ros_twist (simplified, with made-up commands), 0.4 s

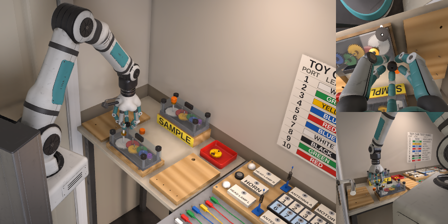R 538 -27 893, 0 0 -100, 100 4 0, 32, tips 0 -24 147, 23 -7 146, 14 20 146, -14 19 147, -23 -7 147. Base. Camera -640 -737 1928, 75 34 -58, 45 -89 7

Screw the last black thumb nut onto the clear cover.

twist: {linear: {x: 0.000, y: -0.002, z: 0.001}, angular: {x: 0.00, y: 0.01, z: 2.00}}
gripper: {position: 0.032}
thumb: {thumb_x: 0.000, thumb_y: 0.000, thumb_z: 0.000}
index: {index_x: 0.000, index_y: 0.000, index_z: 0.000}
middle: {middle_x: 0.000, middle_y: 0.000, middle_z: 0.000}
ring: {ring_x: 0.000, ring_y: 0.000, ring_z: 0.000}
little: {little_x: 0.000, little_y: 0.000, little_z: 0.000}
cmd_vel: {linear: {x: 0.000, y: 0.000}, angular: {z: 0.000}}
